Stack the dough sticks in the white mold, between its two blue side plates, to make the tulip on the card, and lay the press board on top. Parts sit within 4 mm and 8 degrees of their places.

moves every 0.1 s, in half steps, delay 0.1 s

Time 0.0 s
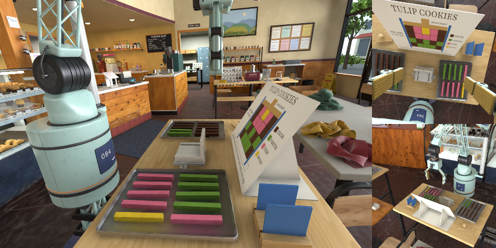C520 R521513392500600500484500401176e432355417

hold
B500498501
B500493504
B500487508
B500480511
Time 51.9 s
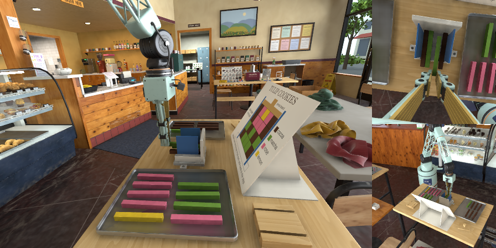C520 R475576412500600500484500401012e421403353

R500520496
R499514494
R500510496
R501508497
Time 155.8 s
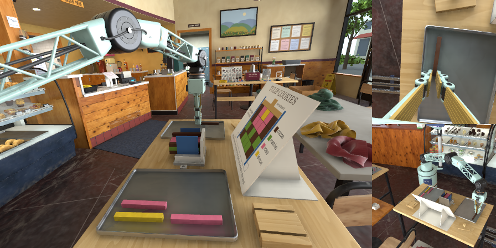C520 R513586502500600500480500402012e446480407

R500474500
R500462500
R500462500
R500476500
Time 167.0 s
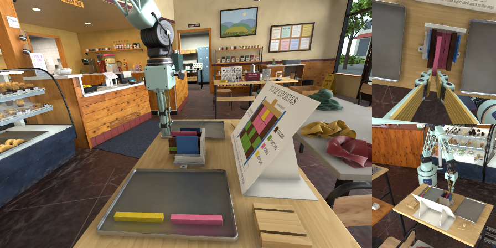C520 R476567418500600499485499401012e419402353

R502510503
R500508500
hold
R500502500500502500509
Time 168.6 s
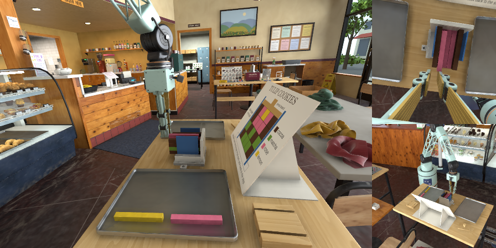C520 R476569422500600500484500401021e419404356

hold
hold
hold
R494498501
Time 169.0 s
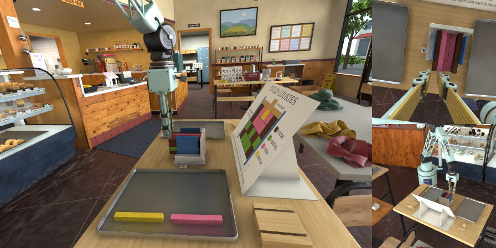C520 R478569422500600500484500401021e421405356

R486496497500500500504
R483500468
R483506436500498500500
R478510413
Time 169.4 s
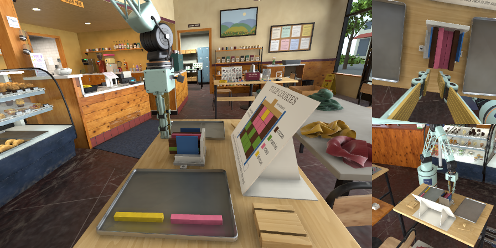C520 R475569417500600500485500401025e419403354

R477512402500498500500
R481512397
R486512394498498501500
R498512394497496502500
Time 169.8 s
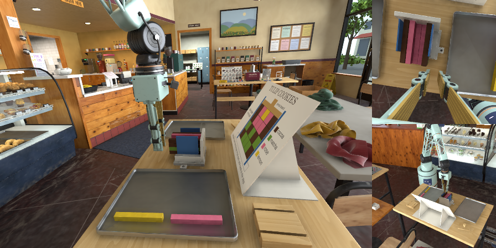C520 R471571399501600501486502401025e417397343

R506512394
R519510395497498502500
R528510399496498500500
R533510399496496500500
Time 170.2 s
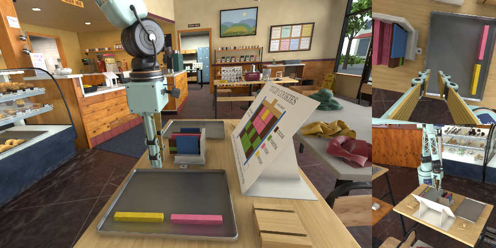C520 R473574376500600502488502401025e419393332

R534510401
R536508400495498499500
R536510400495498499500
R529514404
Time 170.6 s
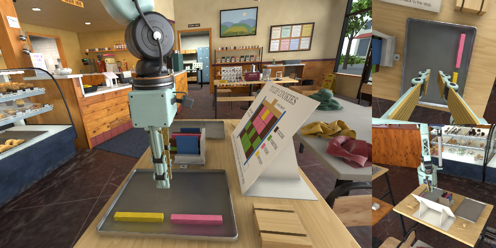C520 R480576355500600502490502400025e425392321

R522518415
R513516436
R507514454
R502508476
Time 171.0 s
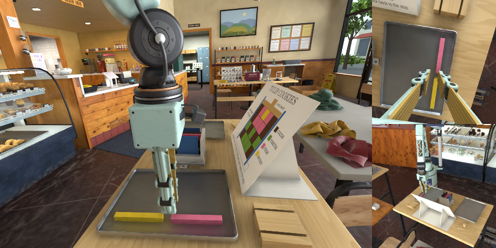C520 R485579337500600502491502400025e430393312

hold
hold
hold
R503500501
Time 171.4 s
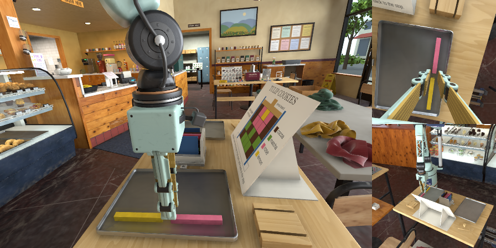C520 R485580333500600501491501400025e431393311

hold
hold
R502500499
hold
hold
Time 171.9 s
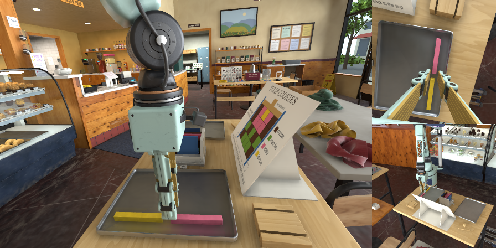C520 R486580334500600500491500400025e431393312

hold
R500514500500498500500
R498528501
R500530500
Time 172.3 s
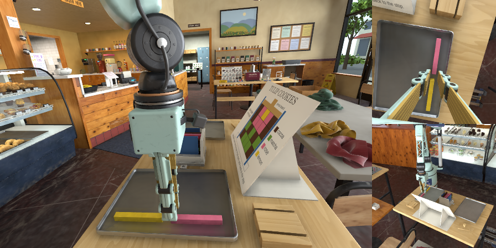C520 R486582333500600500492500400025e432394312

R500522500
R500512500
R500506500
hold
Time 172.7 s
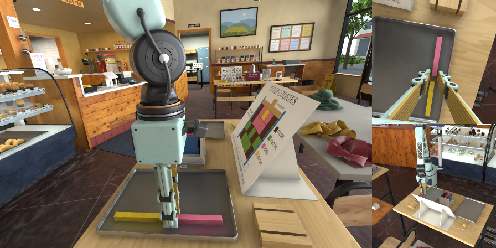C520 R486586334500600500492500400025e436397314

R500502500500500500485
hold
hold
hold
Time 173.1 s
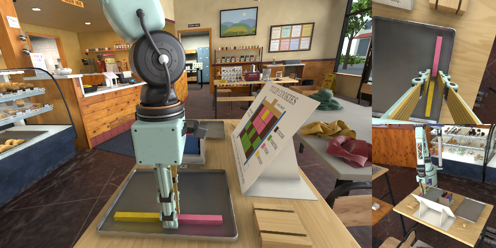C520 R486587334500600500492500400020e436397314

hold
hold
R500498500
R500486500
R500472500
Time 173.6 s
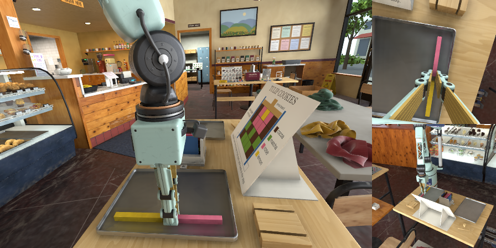C520 R486587334500600500492500400012e436397314

R500462500
R500464500
R500478500
R500492500
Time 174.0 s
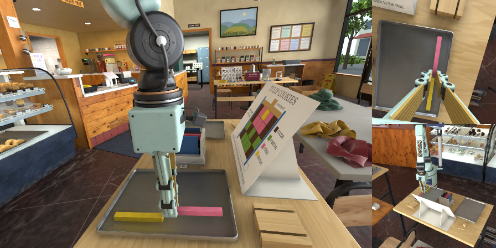C520 R486580333500600500492500400012e430393312

R500500500
hold
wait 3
R498500501
hold
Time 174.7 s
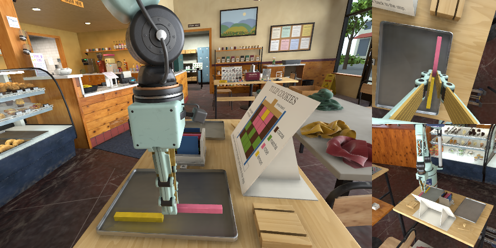C520 R486579333500600500492500400012e430393311

hold
hold
R496490528500502500500
R492480561
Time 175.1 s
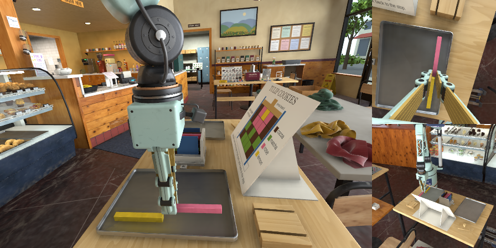C520 R485578334500600500492500400012e430393311

R488470586500502500500
R488468593500502500500
R486468597500504500500
R487468599
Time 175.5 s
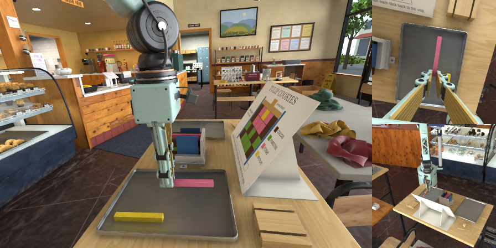C520 R483572352501600499490499401012e424391319

R487468599504502502500
R487466599505502501500
R487468599505502501500
R487468599504504500500
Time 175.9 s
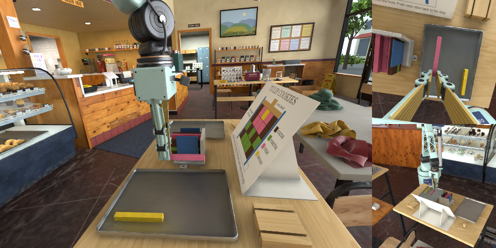C520 R480565373501600498487498401012e418391327

R487468599
R487468599504502502500
R489476599504502502500
R492488600
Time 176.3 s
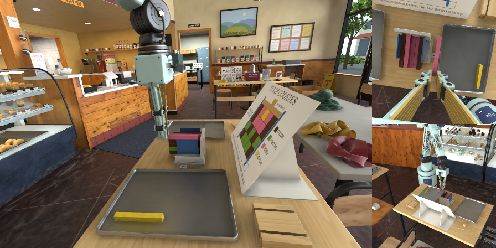C520 R476558395501600498485498401012e414392335

R497506588
R499522568
R501536537
R500538512
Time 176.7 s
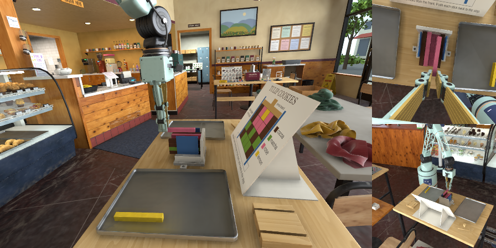C520 R475560412500600498485498401012e415397346

R502536499
R500528496
R499520494
R499514494
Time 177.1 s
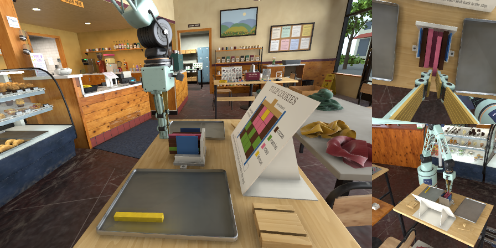C520 R475567411500600499485499401012e418400349

R500510496
R501508497
R500504500
R500502500500500500509
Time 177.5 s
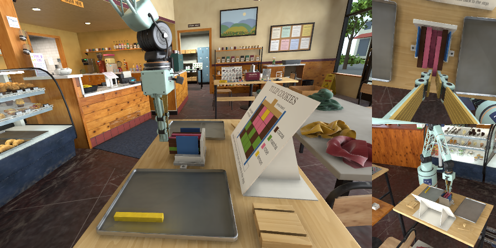C520 R475569411500600500485500401012e419401350

hold
R501500502
hold
R497500502
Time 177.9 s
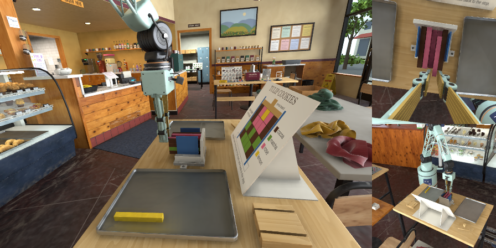C520 R475569411500600500485500401021e419401350

R476500503
R460498503
R467498492
R489500478
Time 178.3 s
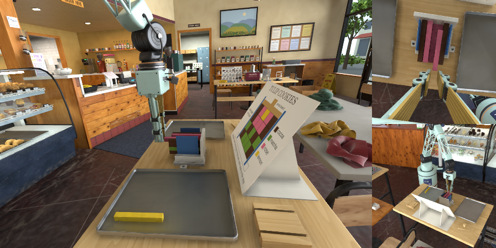C520 R470569411501600500485500401021e416400350

R517500481
R533498489
R532500495
R521500497
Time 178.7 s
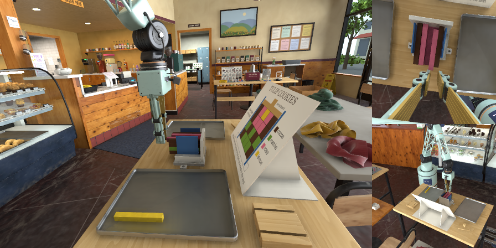C520 R473569408500600500485500401021e417399348

R511500498
hold
hold
hold
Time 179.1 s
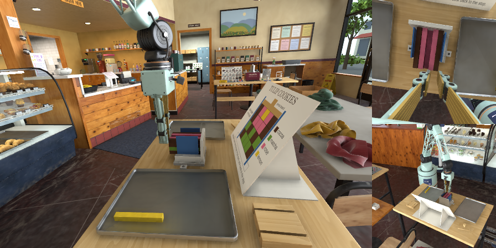C520 R476569408500600500485500401021e419400348

R494498501
R486498497500500500504
R479502473
R478506443
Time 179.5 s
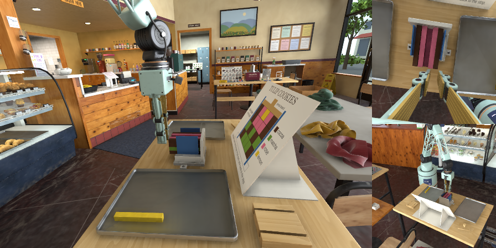C520 R474569407500600500485500401023e418399348

R473508420500498500500
R470512411500496500500
R468514407
R467512406498498501500
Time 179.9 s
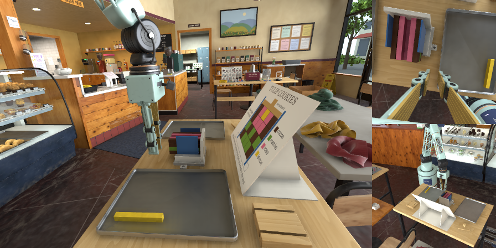C520 R468571389501600501487501401025e415394339

R467510406498496501500
R469512405497496502500
R470512406
R468514407496498500500
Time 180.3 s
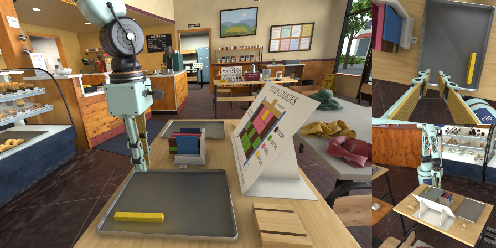C520 R461574369500600502489502401025e413390329

R467512406496496500500
R468512407
R472516414497498502500
R475518427
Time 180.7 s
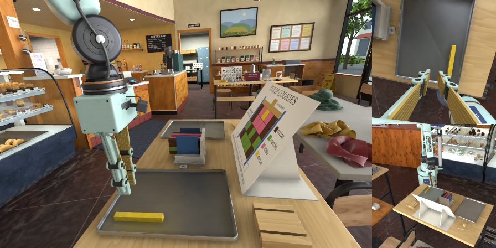C520 R455576351501600502491502400025e411386319

R481516444
R485512460
R494508478
hold
